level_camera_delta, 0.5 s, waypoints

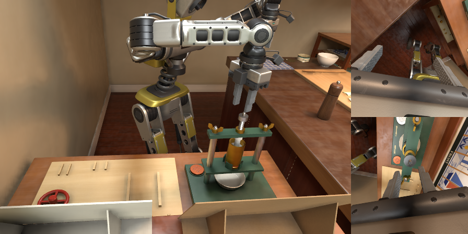R 218 342 628, 1 100 0, 52 0 -85, 38. L 406 293 1079, 0 100 0, -69 0 -72, 110. Base. Camera 703, 3 54 84, 100 -5 0

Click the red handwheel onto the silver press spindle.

R438500485500434500500 L500500500 B500500500
